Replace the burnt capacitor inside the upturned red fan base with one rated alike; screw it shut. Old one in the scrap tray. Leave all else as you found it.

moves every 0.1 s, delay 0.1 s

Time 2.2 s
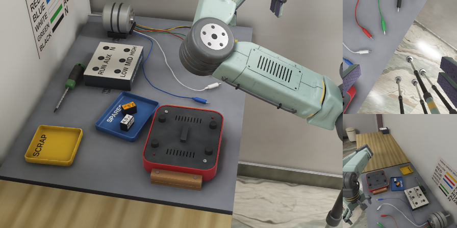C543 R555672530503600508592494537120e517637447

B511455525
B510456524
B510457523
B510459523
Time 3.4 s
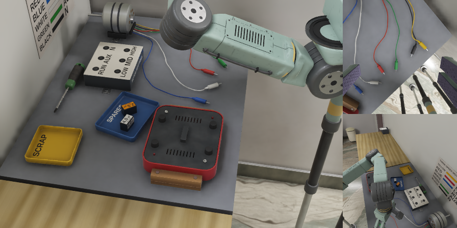C543 R529672558502600509584494554120e507637469

B503486508
B502490505
B501493503
hold
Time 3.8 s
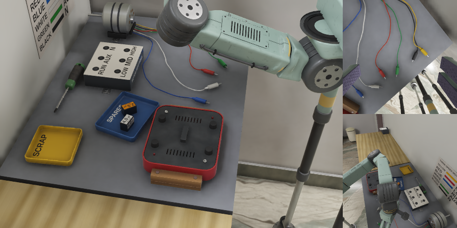C543 R525672562502600509583494556120e505637472

hold
hold
hold
hold
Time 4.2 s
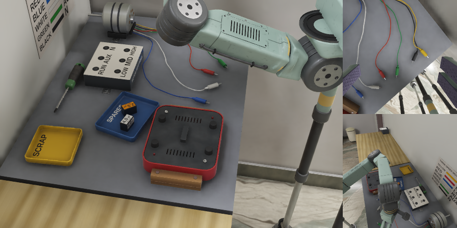C543 R525672562502600509583494556120e505637473

R495501498500501500460
R488503496499503501460
R478506492498505502460
R469508489497507503460
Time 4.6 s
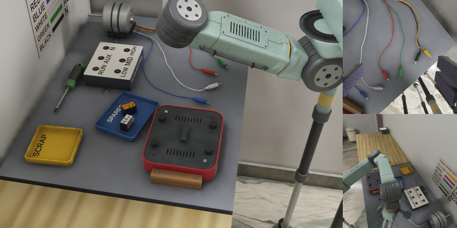C543 R522673561501600508584495554109e505638472

R459510485496510503460
R453511483496512503460
R450512482495512503460e502499486
R450512482495512504468e503495489
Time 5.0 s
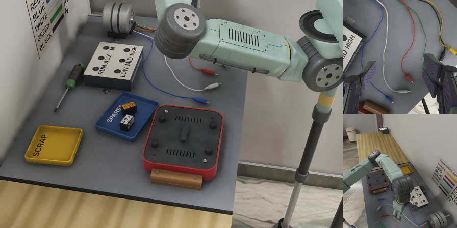C543 R504677555498600503592501540073e504642467

R449512482495513504500e501500492
R448513482495513504500e499506495
R448513482494512504500e498508498
R449512482494512503500
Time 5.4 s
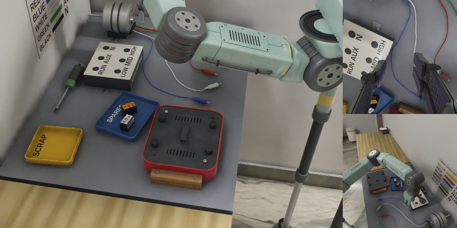C543 R482682547493600496597508523046e504642464

R450512482494513503500
R448512482494513503500
R449512482494512503500
R449512483494512502500
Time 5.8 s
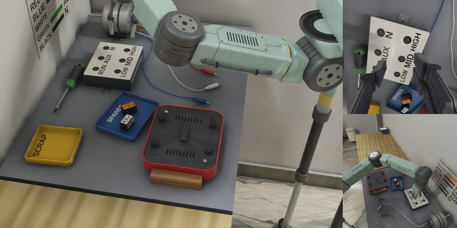C543 R464687540489599489599511506046e503645465

R450512483494513502500
R451511483494512503500
R455510485495511502500
R463509488495509502500
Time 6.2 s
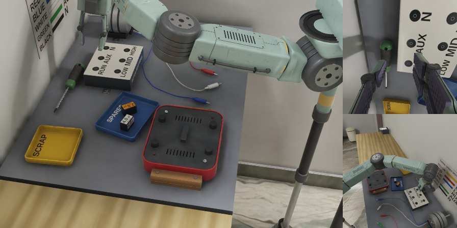C543 R440693531485597482598513485046e502647470

R474506492497506502500
R484504496498504502500
R493501499499502501500
R498500500
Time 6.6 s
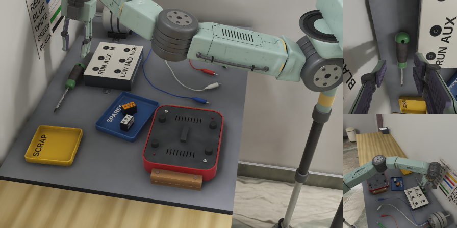C543 R430695528482596479596513477046e501649474

hold
hold
R499503500500500499493
R498507500499500497500
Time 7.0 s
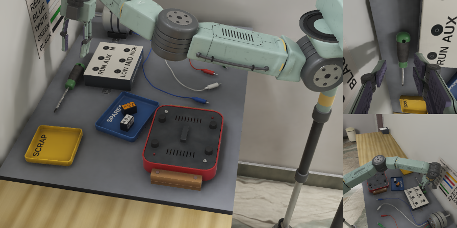C543 R430695528482596479596513476046e501649475

R497513500498500494500
R496518500498500492500
R497521499499500492500
R498521498499500495500
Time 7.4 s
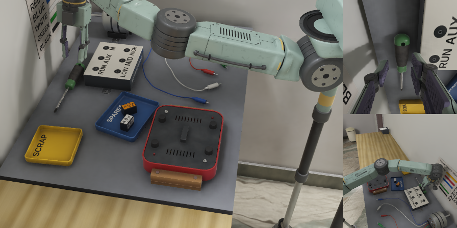C543 R428701528491597477597504476039e501652481

R498519496
R499518495
R499517495
R499517496
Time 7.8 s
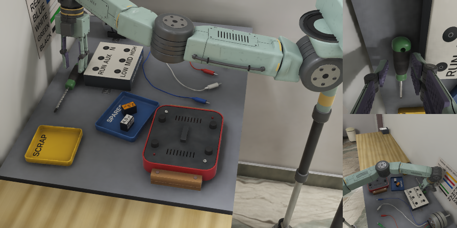C543 R428709526494597476597500476039e500656482

R499515497
R499511498
R499505499
hold
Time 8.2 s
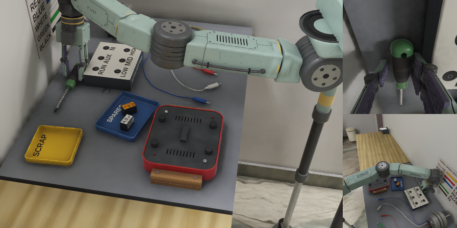C543 R427715525494597476597501476039e499659480

hold
R500500500500500500461
hold
hold
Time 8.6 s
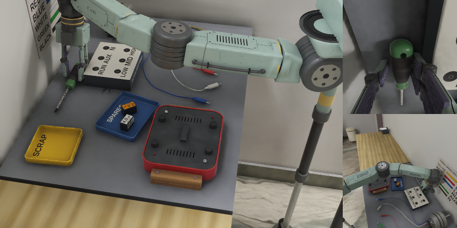C543 R427715525494597477597501476036e499659480

hold
hold
hold
hold
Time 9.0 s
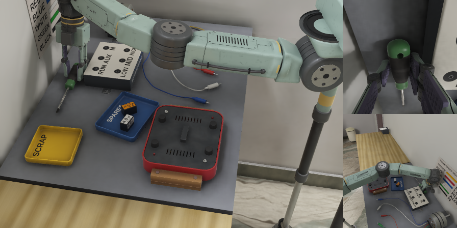C543 R427715525494597477597501476033e499659480

hold
hold
hold
R501496500500500501500
R501491499501500503500
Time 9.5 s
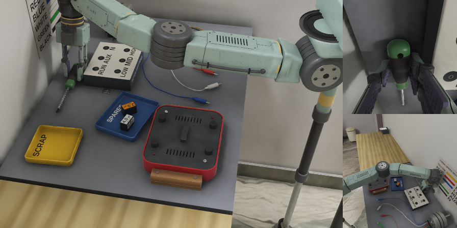C543 R427715525494597477597501476032e499659480

R501480499502500507500
R501471499503500510500
R503461500504499513500
R505455500505497515500
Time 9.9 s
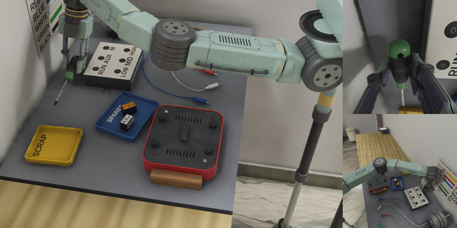C543 R428705525482596480596513477032e500655473

R511453499511491517500e511479460
R517457497517485517500e513485454
R522462493522480514500e516492449
R525466489525477510500
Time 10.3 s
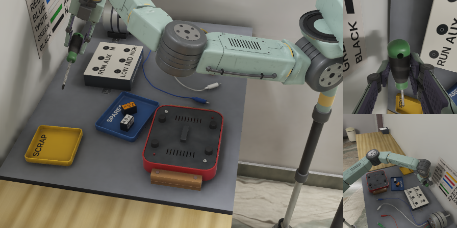C543 R433687524461592492592539496032e505646457

R529469483527476508500
R531470477528477507500
R531472472528479505500
R533473468528479503500
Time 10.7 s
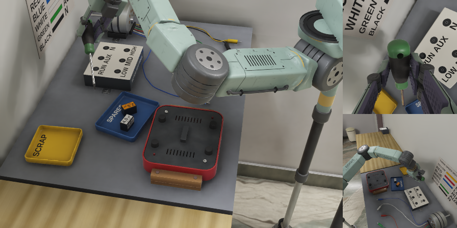C543 R444675518450586510582543536032e514646434

R533478466527481502500
R534481463526483501500e538530452
R534486461526485500500e540537457
R534493461525485499500e543543460
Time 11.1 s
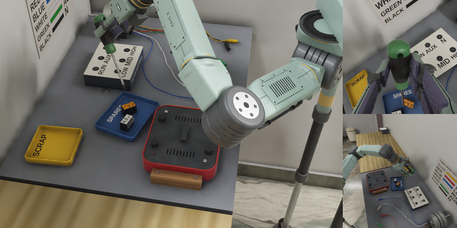C543 R460664502440575529563522574032e529654412

R530506468519489499500e539542470
R524518475513493498500
R516525484507497498500
R511527490
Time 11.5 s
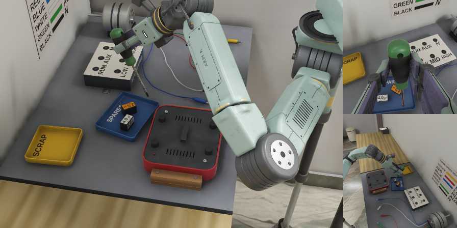C543 R472667489436567538552501585032e546672399

R508523495
R505515498
R502507499
R500502500500500500500
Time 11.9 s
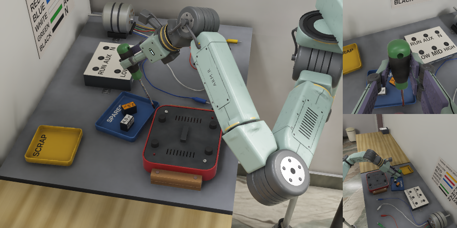C543 R475676487436567539552500586032e552680396

R500500500
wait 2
R503499497499500499500
R506499495498500498500
R508498494496500493500
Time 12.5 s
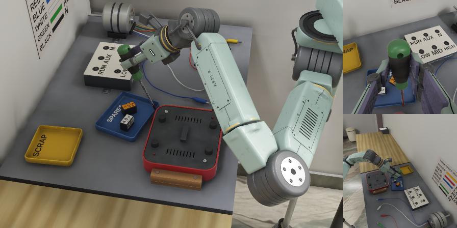C543 R475676487437567538552500586032e553681396

R509497494493500488500
R510496494491500485500
R511495494489500483500
R510494494489500482500
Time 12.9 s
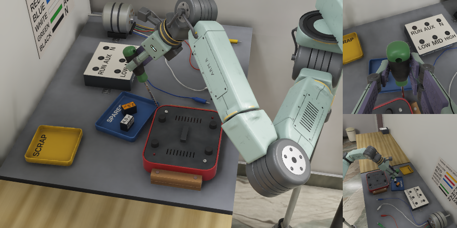C543 R479675485447578532552500586032e550671396

R511495494489500482500
R510496493489500483500
R510496494488500482500e489460514
R510497494488500482500e493456515
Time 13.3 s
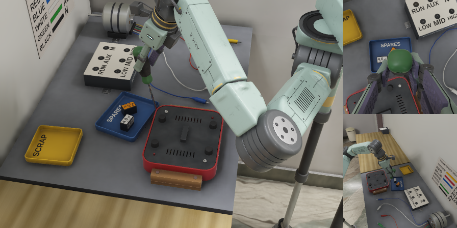C543 R483673483465591522552500586031e544657401

R511498494488500482500e493463515
R510499494490500484500
R508499495491500485500
R507498496492499488500
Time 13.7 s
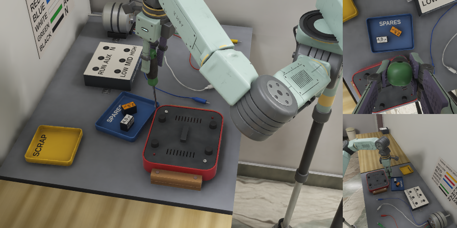C543 R487672480491599505552500586031e541643407

R504498498495499493500
R500496499
R498492501500501500500
R497479502501501501500
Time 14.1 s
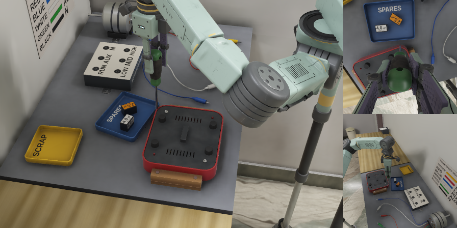C543 R489671479502600498551500586031e538639411

R498469502501504502500
R500472501501519502500e504486504
R502482499501535501500e504491502
R502491498500545500500e505494500
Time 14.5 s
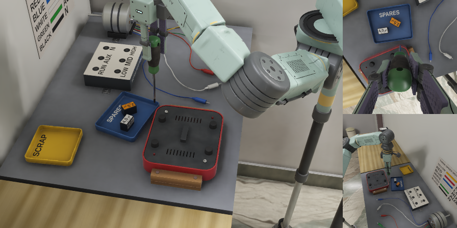C543 R488661479500600499561500580031e538634413

R503496498500548499500e501501499
R503498498500547499500e502501498
R503500498500547500500e504499497
R503501498500546500500e504500497
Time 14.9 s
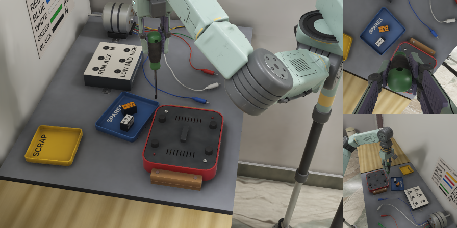C543 R490658478500600500597500524031e539633413

R503501499500546500500e505498497
R503501499500548500500e501504497
R503501498500547500500e502503497
R503502498500547500500e502502497
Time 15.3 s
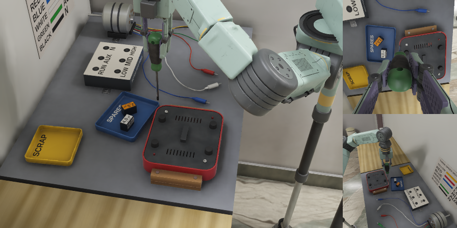C543 R491659478500600500591500458031e541633412

R503501498500547500500e503500497
R504502499500548500500e504499498
R503502499500547499500e503501498
R503502498500547500500e503500498
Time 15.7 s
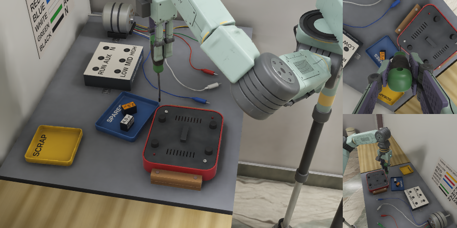C543 R492660477500600500543500410031e542634410

R503502498500547500500e505499497
R503502498500544500500e503500498
R503502499500540500500
R502501499500531500500
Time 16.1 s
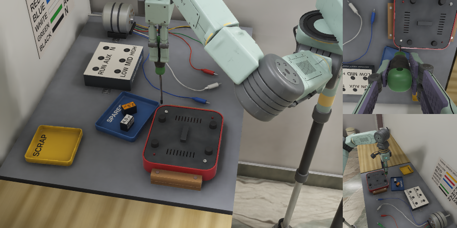C543 R493660476500600500478500402031e543634409

R501501500500520500500
R501500500499509500500
hold
hold
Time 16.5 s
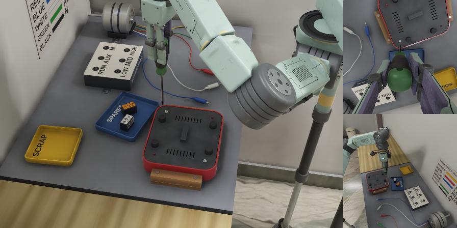C543 R494661476500600500448500414031e541638409

hold
R501501499501503500500e505497498
R503502498501508500500e508495497
R505504496500513500500e510496495
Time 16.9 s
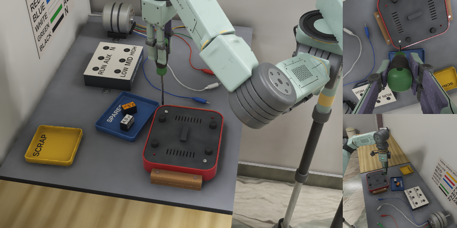C543 R494661476500600500447500415031e541638409

R506505496500516499500e506503495
R504507498500512499500
R501507499
R500508500500501500500
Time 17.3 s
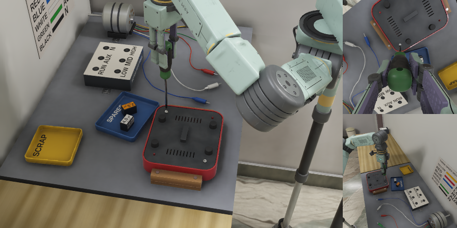C543 R496663475500600500433500426031e544639407

R499508501
R499507501
R499506501
R499506501
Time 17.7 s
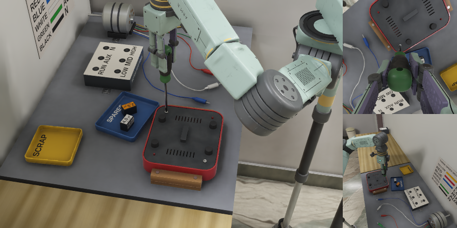C543 R496666475501600500431500428031e543640406

hold
hold
R499505500501478500500
R499504500500455500500e518479498
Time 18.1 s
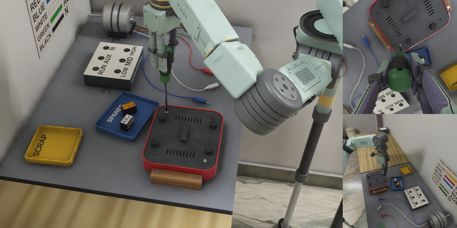C543 R496666475501600500431500428031e543640407

R500504499500445500500e522472500
R500504499500443500500e522471503
R499503499500444500500e515481503
R499502499500443500500e507491502
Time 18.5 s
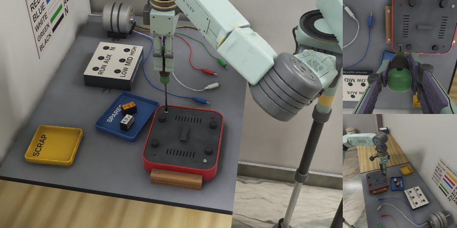C543 R496666475500600500495500400031e551630407

R499502499500444500500e502498500
R500502499500442500500e499501500
R500502499499443500500e499503499
R500502499499444499500e500500500
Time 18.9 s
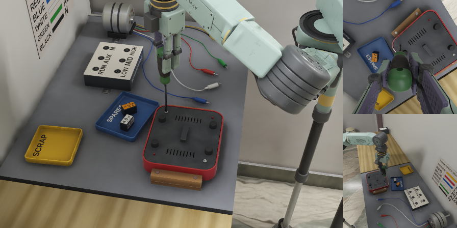C543 R496666474500600501570500428031e553628407

R500502499500444499500e501499500
R501502499499443500500e500501499
R501502500499443500500e498503499
R501502500499443499500e500501499
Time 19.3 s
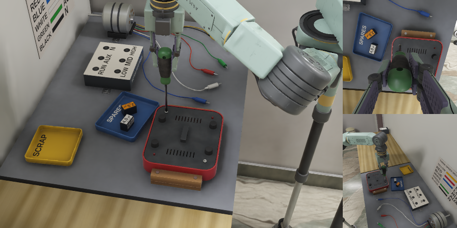C543 R496666474500600501600500490031e553628407

R501502500500443499500e501499500
R501502500500443499500e500501499
R501502500500444499500e498503500
R501502501500444499500e501497502
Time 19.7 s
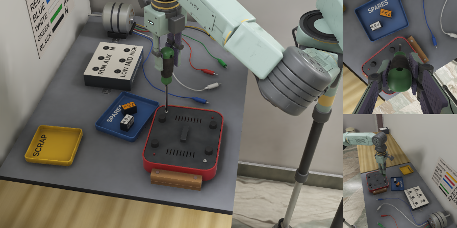C543 R496666474500600501568500574031e553628407

R501502501500444499500e502497501
R501502501500444499500e500499500
R500502501500444499500e499500500
R500502501500443499500e500499501
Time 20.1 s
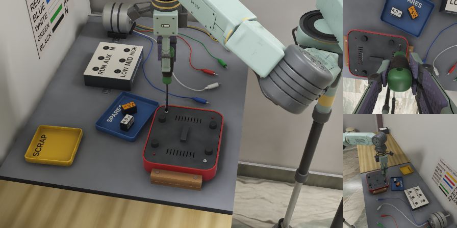C543 R497666474500600500493500600031e553627407

R500502501500444499500e498502500
R500502501500447500500e499502500
R500502501500466500500
R500503501500486500500
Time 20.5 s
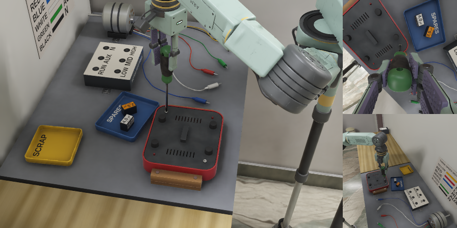C543 R497666475500600500425500566031e553627407

hold
hold
R500500500500503499500
R500498500500509500500e494508498
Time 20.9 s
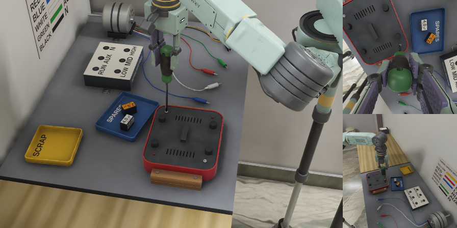C543 R497666475500600500417500556031e554626408

R500498500501526500500
R501499500501544500500
R500500499500553500500
R500500499500555500500e490513499
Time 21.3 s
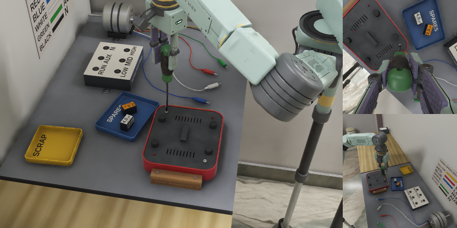C543 R497666475500600501442500582031e549633406

R499500499500555500500e499500500
R500499499500556500500e500500500
R500500499500555500500e498503500
R499501500500555500500e500500500
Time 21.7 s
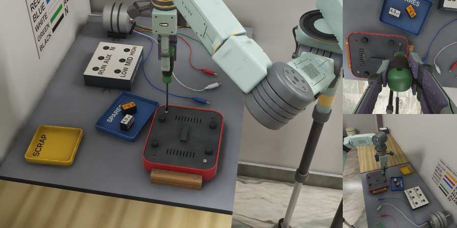C543 R497665474500600500519500598031e547636406

R499500500500555500500e502496500
R499500500500555500500e501498500
R499500500500555500500e500500500
R499500500500556500500e499501500
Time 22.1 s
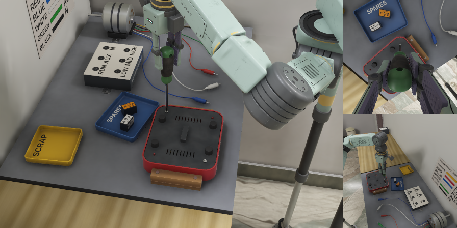C543 R496666474500600500583500555031e547636406

R499500500500556500500e499501500
R500500500500556500500e500500500
R500500500500556500500e502496501
R500500501500554500500e499501500
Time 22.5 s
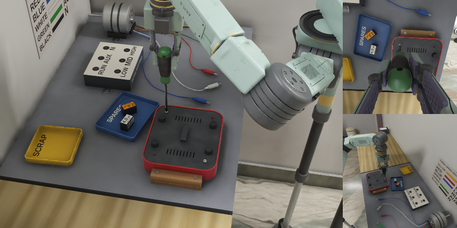C543 R496666474500600500597500477031e546636406

R499500501500556500500e497502501
R499500501500556500500e499499501
R500499501500556500500e501496501
R501500501500555501500e499501500
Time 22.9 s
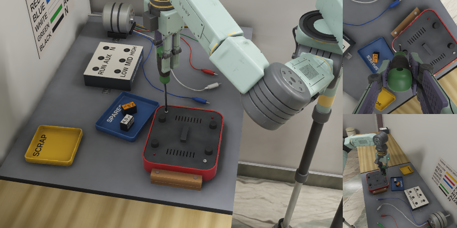C543 R496666474501600500551500414031e546636406

R500500501500555501500e500500500
R500500500500554500500e495507500
R501500500500555500500e496506500
R501501501500551500500e495509499
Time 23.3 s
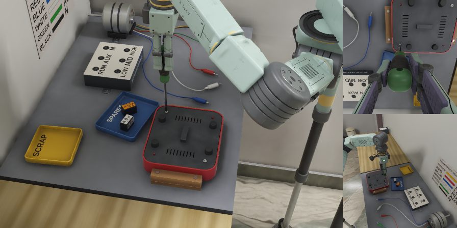C543 R496666475500600500473500404031e545637407

R500501501500532500500
R500503500500510500500
R499503500500480500500
R499502499500457500500e517479499
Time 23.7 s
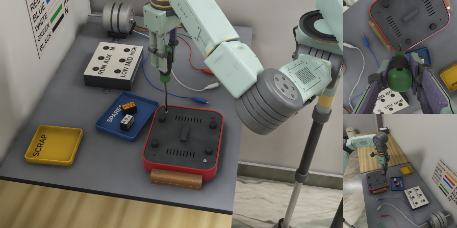C543 R496666475500600500432500427031e543640407

R499502499500445500500
R499502499500442500500e517478502
R499502500499443500500e513482503
R499502499500444500500e508490502
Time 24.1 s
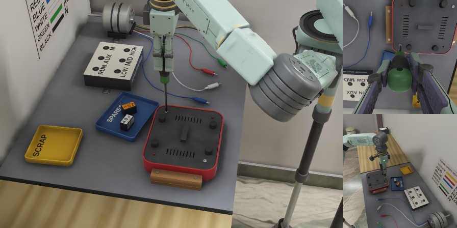C543 R496666475500600500495500400031e550631407

R500502499500442500500e503498499
R500502499500442500500e504497499
R500502499499443500500e504496500
R500502499499443500500e501501499
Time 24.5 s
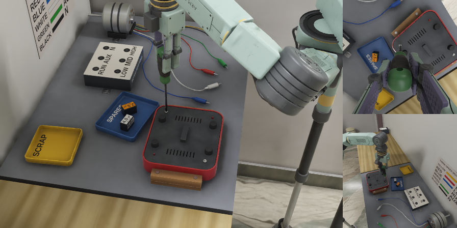C543 R496666474500600501569500428031e552628407

R500502499500442500500e499503499
R500502499500443500500e501500499
R501502499499443500500e502499500
R501502500499442500500e500501500
